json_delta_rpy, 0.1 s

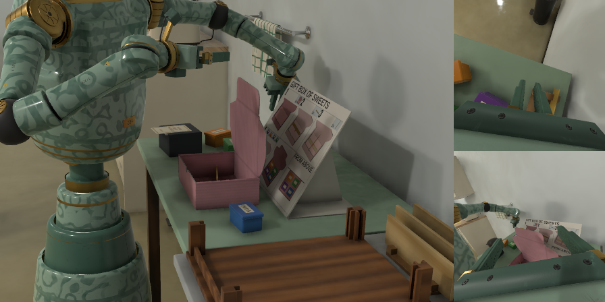R 447 -144 1185, 19 98 -9, 98 -18 2, 110. L 351 610 893, -33 33 -89, 71 71 0, 18. Base. Camera 1091 -1437 1412, -39 87 -30, 91 41 1

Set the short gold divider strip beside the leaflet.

{"base": {"forward": 6.5, "left": 2.9, "turn_left": -2.0}}
